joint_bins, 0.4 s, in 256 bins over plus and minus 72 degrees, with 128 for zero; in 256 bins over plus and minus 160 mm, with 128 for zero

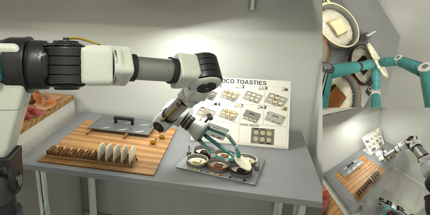R joints 80 72 -122 96 50 -103 -144, 343 -730 824, -41 -78 -48, -88 19 44, 3, tips 0 -6 199, 10 5 199, -5 2 199. Torso joints 347. Base. Camera -831 -408 1421, 95 -4 -32, -3 -100 1

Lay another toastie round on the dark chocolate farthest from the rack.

126 127 128 127 127 130 129 21 128 117 129 137 134 130 117 135 130 128 128 128 128
